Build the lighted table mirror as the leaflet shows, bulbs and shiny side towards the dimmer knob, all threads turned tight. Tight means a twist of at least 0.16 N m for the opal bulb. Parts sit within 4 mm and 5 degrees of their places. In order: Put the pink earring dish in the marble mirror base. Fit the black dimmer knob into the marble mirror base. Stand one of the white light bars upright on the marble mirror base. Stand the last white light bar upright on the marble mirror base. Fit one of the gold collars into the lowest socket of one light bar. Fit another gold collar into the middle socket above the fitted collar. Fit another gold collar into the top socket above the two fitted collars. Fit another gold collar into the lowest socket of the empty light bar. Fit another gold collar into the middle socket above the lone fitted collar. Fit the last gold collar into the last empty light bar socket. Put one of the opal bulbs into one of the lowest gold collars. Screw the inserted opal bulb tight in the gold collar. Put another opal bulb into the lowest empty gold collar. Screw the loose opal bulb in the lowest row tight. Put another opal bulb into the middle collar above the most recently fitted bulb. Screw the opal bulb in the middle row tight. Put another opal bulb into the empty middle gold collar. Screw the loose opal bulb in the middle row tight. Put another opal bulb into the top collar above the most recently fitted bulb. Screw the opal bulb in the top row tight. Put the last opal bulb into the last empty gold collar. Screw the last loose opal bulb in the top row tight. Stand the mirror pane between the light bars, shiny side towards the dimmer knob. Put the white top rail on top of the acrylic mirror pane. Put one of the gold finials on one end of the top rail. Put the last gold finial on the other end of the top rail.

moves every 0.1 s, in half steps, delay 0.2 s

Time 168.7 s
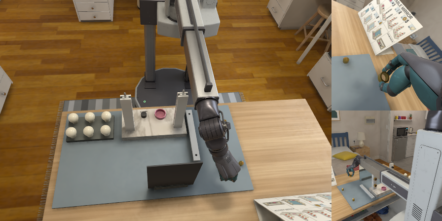C556 R564705326500600498572499431026t514524622i524566623m506565623r492530572l482531564e539660364

R421436577490464490500t501504499
R409454579487470488500i500497500r499500500l501500501
R399472578485478486500t501505499i499496500
R394486576483486486500t501509498i499495499m500497499r500500498l501500500
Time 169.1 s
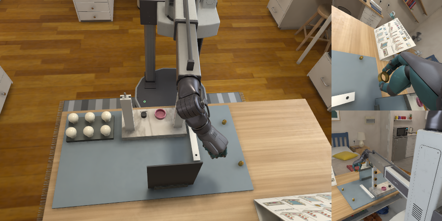C556 R548690341506599490587490452026t515524622i524566623m506565623r492530571l483531564e520649376

R392494576478492488500t500507498r500500497
R394498576473496491500t500505499i500496499m500498499
R399498578469496495500i500497500r500500499
R403498579463496501500i499496500l500501501
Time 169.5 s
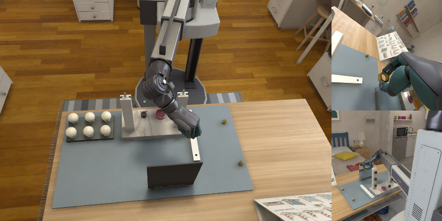C556 R525687356516595474589475462026t514525622i524565623m506565623r492530571l483531563e496651395

R406498582460494504500t501508498r500500498
R409498584461488510500t501507499l501500500
R410502589461482512500t501506499
R413504591461476515500t501505499i500497499r500500499l501500501
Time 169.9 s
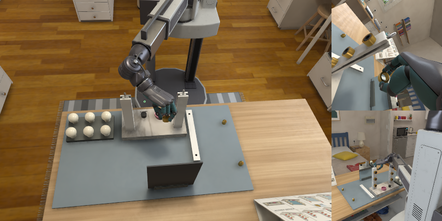C556 R504685372516584448591468476026t514525622i524565623m506565623r492530570l482531563e479655420

R412504593459472519500t500504499m500499500r500500501l500500502
R412500590454476522500l500501503
R410498586450484524500t500503499r499500502l500501503
R418494574451490525500i499498500r499500502l500501503
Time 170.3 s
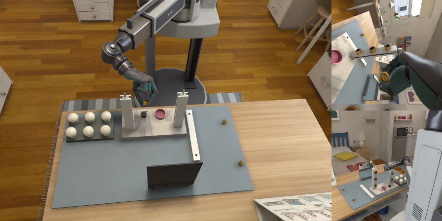C556 R484683391517565426597477502026t514524622i524565623m506565623r492530571l482531564e462658441

R429492560454496525500
R451494531464502521500r500501501l501500503
R472498501476502513500t501504500l501500502
R490500479490502507500t501505500r500500499l501500501
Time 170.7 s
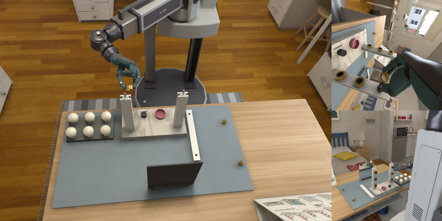C556 R469680403511539409599497510026t514524622i524565623m506565623r491530574l482532566e453661458

R498502473t501506499l501500499
R502502480t501505499r500499498
R501504490500500500500t501504499
Rr500500499l500500501
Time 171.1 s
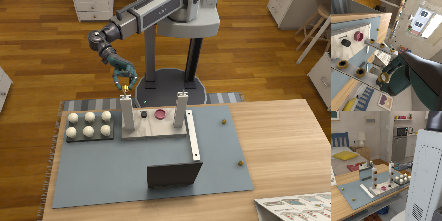C556 R467680399509535407600500509026t514524622i524565623m506565623r492530574l483531566e452661455

hold
Rr500501500
Rt500503500l501501502
R500502500r500500501
R500502503
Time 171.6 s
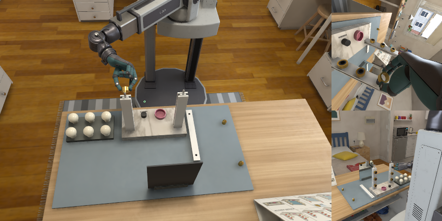C556 R467680399509535407600500509026t515524622i524565623m506565623r492531575l482531567e452661455

hold
Rl500500501
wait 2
R503504497
R507504496501502501500
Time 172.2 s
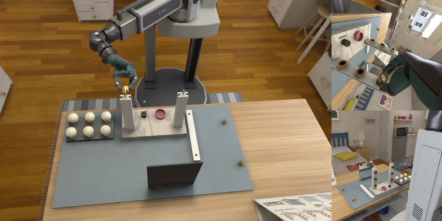C556 R467680399509535407600500509027t514524623i524565623m506565623r492531576l482531568e452661456

R505502489
R504502482
R504502473
R503502470
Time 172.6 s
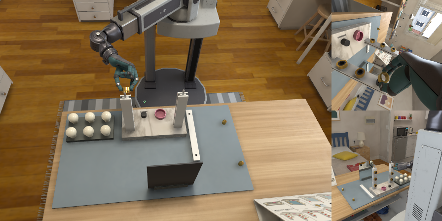C556 R468680397508536407600501509027t514524623i524565623m506565623r492531576l482531568e454661454

R502502472
R501504479
R500508489497500500500
R500512494492502500500
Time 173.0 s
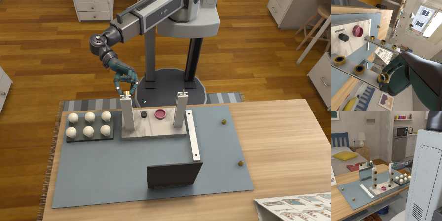C556 R469680392508536407600501509027t514524623i524565623m506565623r492531576l482531568e454661449

R500514497477502498500
R501514496466500495500
R500514492463500495500
R500512489467500497500
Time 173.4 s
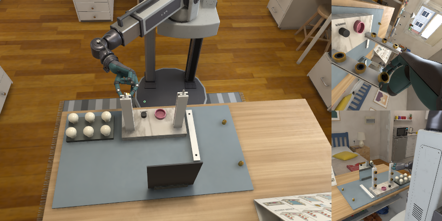C556 R469681391508521403600500508027t514523623i524565623m506565623r492531576l482531568e454668451

R501508487477500498500
R501506487487500499500
R501504487494500500500
R501504490
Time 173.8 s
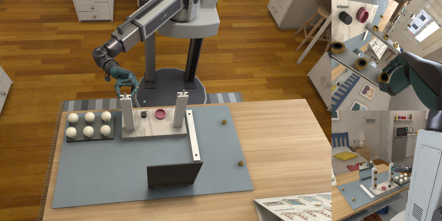C556 R469682389508503400600500508027t514523623i524565623m506565623r492531576l482531568e454676451

hold
hold
hold
Ri500498500
